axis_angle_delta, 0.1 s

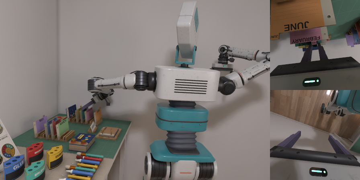R 285 -335 375, 0 0 -100, 0 100 0, 128. L 524 630 121, 20 77 -61, -97 25 0, 26. Base. Camera -1027 360 561, 98 -8 -17, -7 -100 6

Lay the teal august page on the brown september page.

left position: 0.0 0.0 0.0; gripper: 0.0
